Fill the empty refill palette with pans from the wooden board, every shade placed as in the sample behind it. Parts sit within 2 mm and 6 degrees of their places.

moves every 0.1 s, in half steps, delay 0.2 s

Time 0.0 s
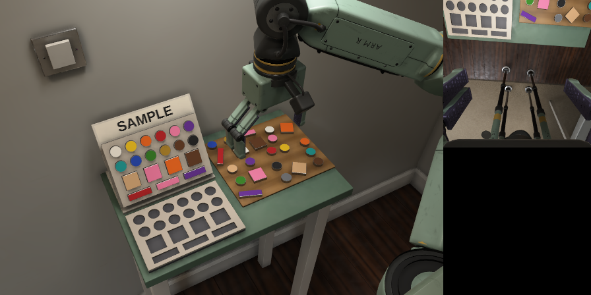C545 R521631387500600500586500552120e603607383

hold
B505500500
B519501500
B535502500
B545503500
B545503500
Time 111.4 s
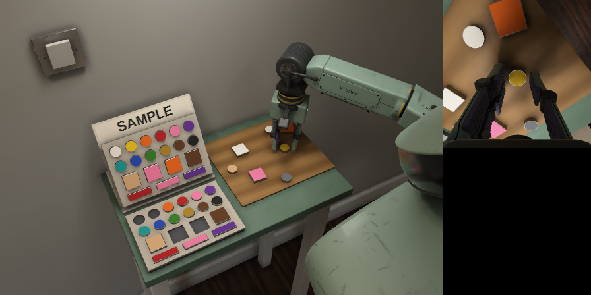C545 R540699452500600500595500470034e615648403

hold
R500500500500500500486
hold
hold
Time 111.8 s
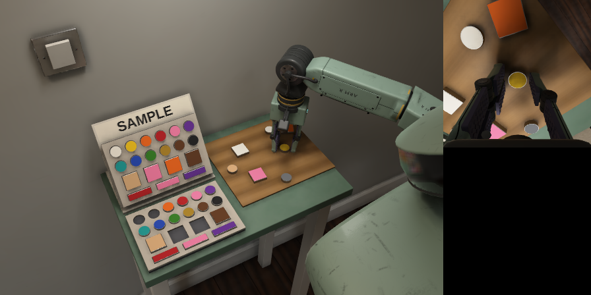C545 R540700452500600500595500470034e616648403

hold
R498500499500500500492
hold
R500498500
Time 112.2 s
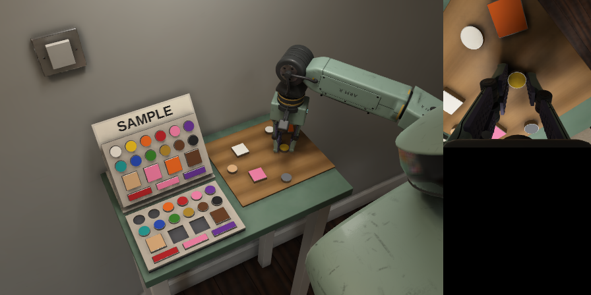C545 R540700452500600500595500470025e616648403

R500488500500500500504
R498478499
R491470488
R478470474
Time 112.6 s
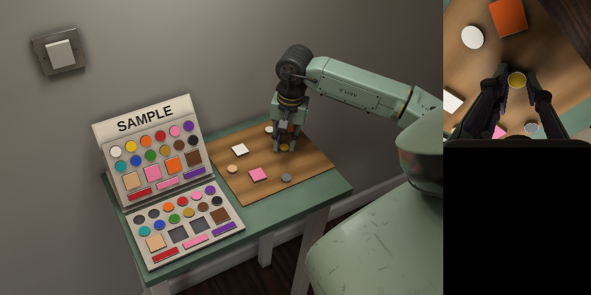C545 R540699452500600500595500470024e615648403

R460476454
R445484439
R431490428
R422496423
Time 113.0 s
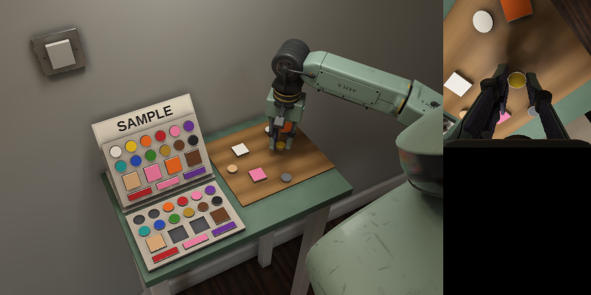C545 R534693445500600500595500470024e613643404

R416500422
R413500422
R408500427
R408500431
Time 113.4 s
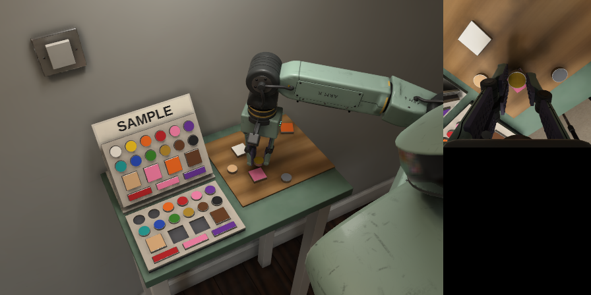C545 R518692429500600500595500470024e603640410

R406500435
R406500439e406494531
R401500443
R397500446
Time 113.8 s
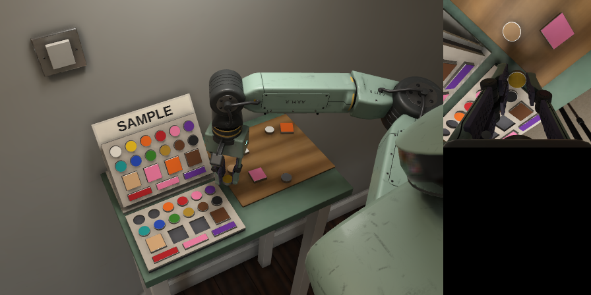C545 R498692415501600500595500470024e586638417

R396500452
R395500454
R405506461
R422510471
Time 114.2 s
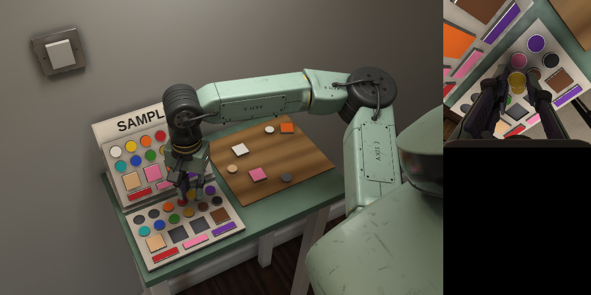C545 R480692406501600500595499470024e568636420

R445516483
R466516492
R483510497
hold
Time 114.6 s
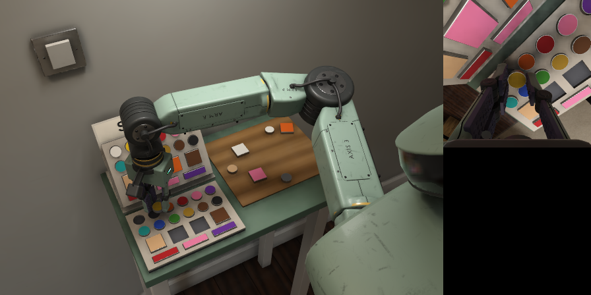C545 R463694399501600500595499470024e550636420

hold
hold
hold
R502506501
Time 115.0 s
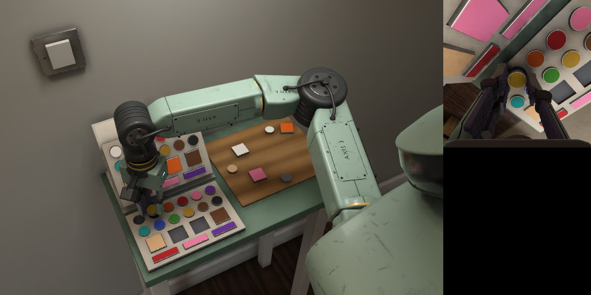C545 R460696399500600500595500470024e548637420

R502512501
R502514501
R500512500
R500510500
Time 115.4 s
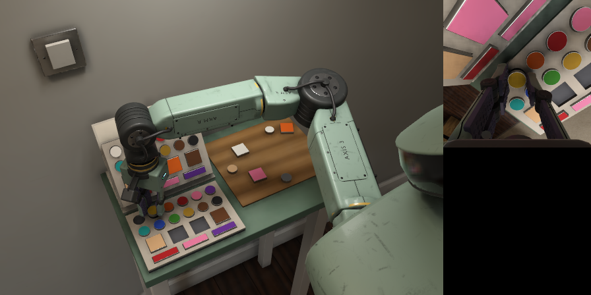C545 R461697399500600500595500470024e548638421

R501506498500500500510
R501502498500500500505
R500500500
hold
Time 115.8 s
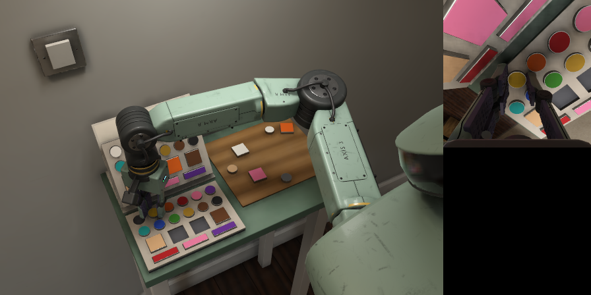C545 R461699399500600500595500470027e548638421

hold
R500492500
R504482500500500500504
R516474504500502500500
R532474509500506500500
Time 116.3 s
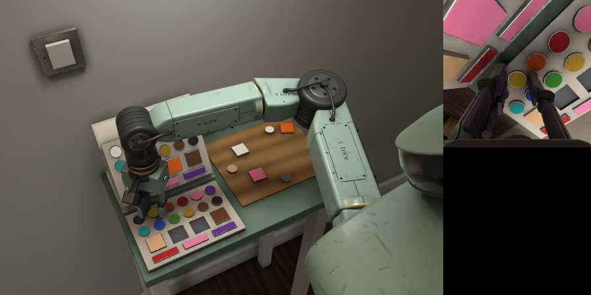C545 R461698399500600500595500470029e548638421

R556480516500508500500
R577490523500512500500
R591496534500514500500
R598500542498514499500
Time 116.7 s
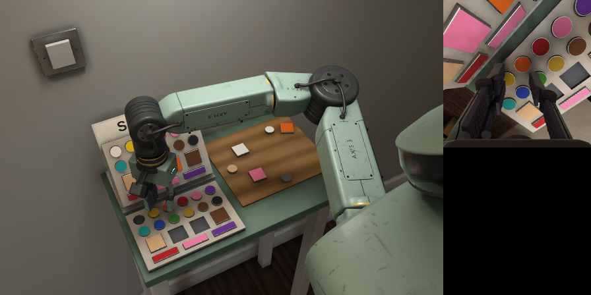C545 R469693401500600500594500466033e560635421

R597500549498516499500
R596500553498516499500
R592500560501516498500
R590500568501516498500
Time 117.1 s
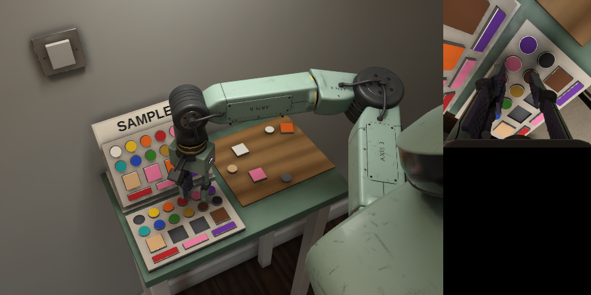C545 R487693409499600500590501457033e577636419

R580500574501516498500
R576500581499516497500
R570500584498516499500
R566500591500516500500
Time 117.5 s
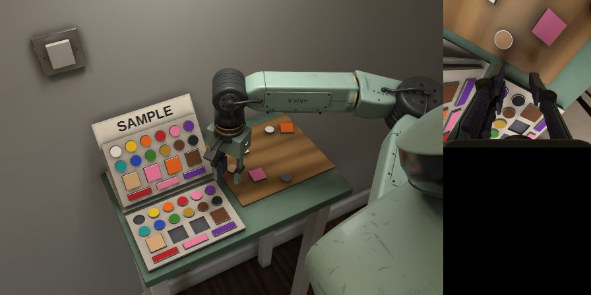C545 R506693422499600500585501447033e596638413

R560502592501514498500
R554502595501516498500
R546500600501516498500
R542500603503516499500
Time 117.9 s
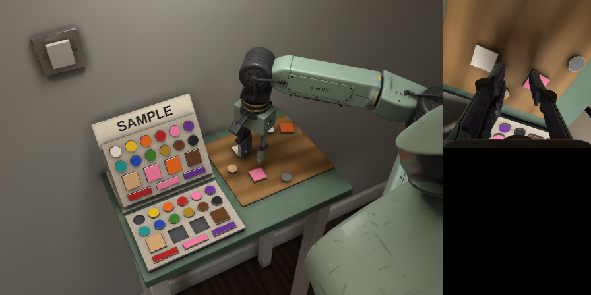C545 R521693443500600499578500437033e605640409

R532506592503514499500
R524512578503512499500
R512516555502508501500
R507516536
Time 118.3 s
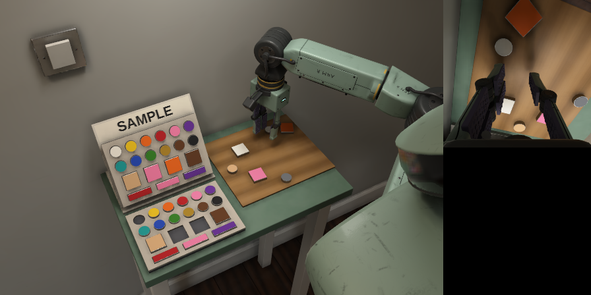C545 R529693461500600499571500429033e603641410

R503510518503502499500
hold
hold
R498500499500500500500
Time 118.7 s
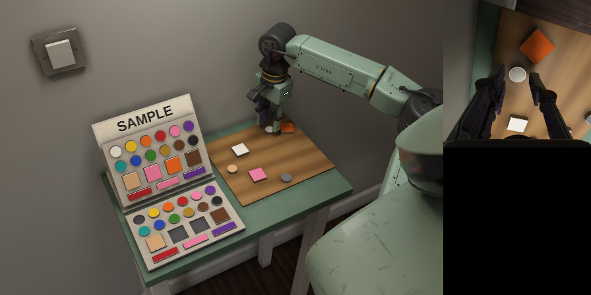C545 R532696469500600500568500427033e601643412

hold
R498508499
R499516497
R501520498
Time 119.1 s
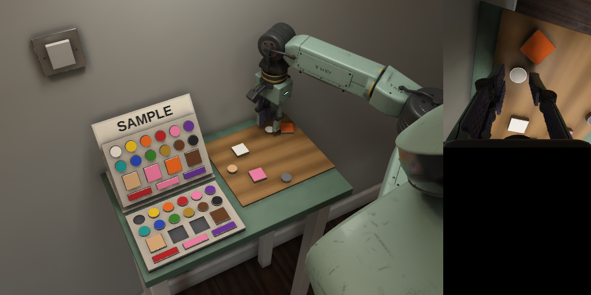C545 R531696469500600500568500426033e601643412

R502516501
R500510500
hold
R500500500
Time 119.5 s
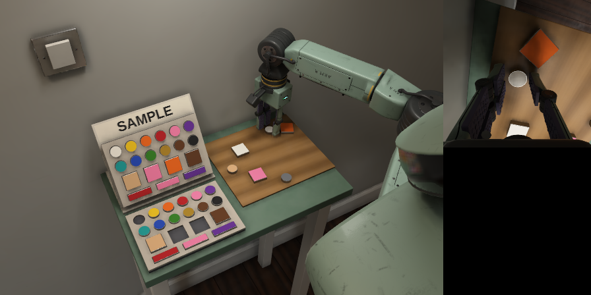C545 R531700469500600500568500426033e601645412

R502498501500500500486
hold
R500500500
hold
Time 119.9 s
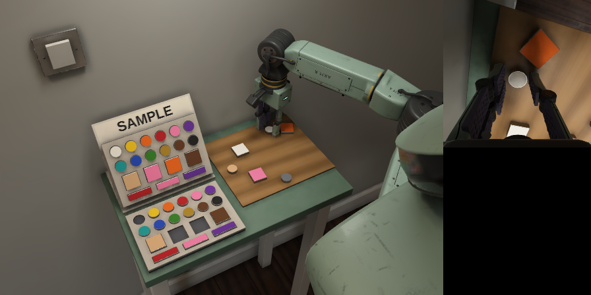C545 R531700469500600500568500426031e601645412

hold
hold
R500498500500500500493
R500488500500500500504
R499478497
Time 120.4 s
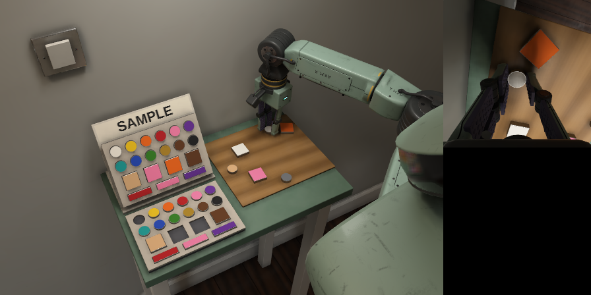C545 R531700469500600500568500426024e601645412

R497472485
R496470467
R491474444
R484482424
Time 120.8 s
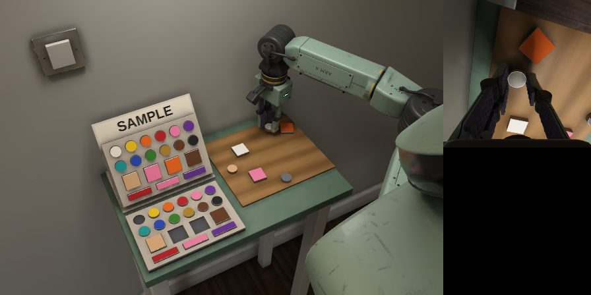C545 R531696467500600500568500426024e602642411

R475492407498496499500
R464498401498494499500
R456500401497492501500
R449500404497488501500
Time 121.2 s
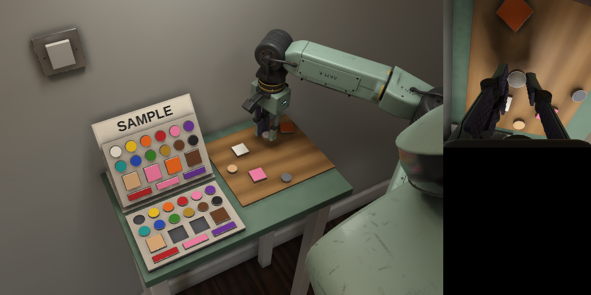C545 R528692453500600501568500427024e606639408

R440500408497484501500
R431500412500482500500
R427500419499482502500
R422500423497482501500
